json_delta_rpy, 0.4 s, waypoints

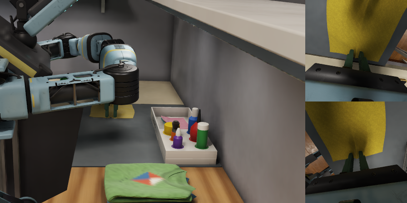R 445 112 793, 0 0 -100, 98 -18 0, 17. L 470 251 793, 1 1 -100, -99 17 -1, 17. Base. Camera 240 -1248 1239, 24 93 -28, 97 -24 5

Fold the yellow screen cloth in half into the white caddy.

{"right": {"position": {"x": 0.1, "y": -1.7, "z": -4.0}, "rotation": {"roll": -0.3, "pitch": 0.7, "yaw": 0.0}, "grip": 0.07}, "left": {"position": {"x": 1.0, "y": 1.8, "z": -4.0}, "grip": 0.08}, "base": {"forward": -0.2, "left": 0.0, "turn_left": 0.0}}
